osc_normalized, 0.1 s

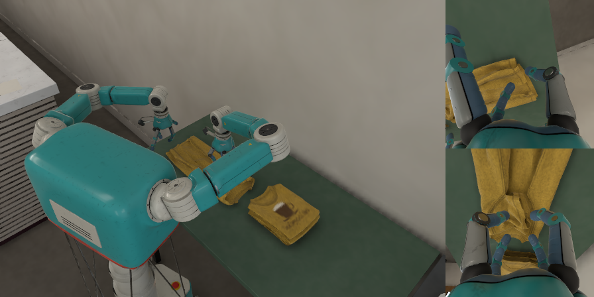R 451 -156 905, 0 -1 -100, 62 -79 1, 50, tips 0 -31 123, 31 0 123, 0 32 123, -32 0 123. L 455 144 887, 0 0 -100, -10 99 0, 29, tips 0 21 123, 96 0 109, 0 -21 123, -96 0 108. Base. Camera -457 -728 1929, 63 40 -67, 53 -85 -1

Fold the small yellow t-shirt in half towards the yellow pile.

[-0.003, -0.004, -0.001, 0.000, 0.000, 0.000, 0.21, 0.000, 0.000, 0.000, 0.000, 0.000, 0.000, 0.000, 0.000, 0.000, 0.000, 0.000, 0.000, -0.003, -0.004, 0.000, 0.000, 0.000, 0.000, 0.54, 0.000, 0.000, 0.000, 0.000, 0.000, 0.000, 0.000, 0.000, 0.000, 0.000, 0.000, 0.000, -0.018, -0.002, 0.007]
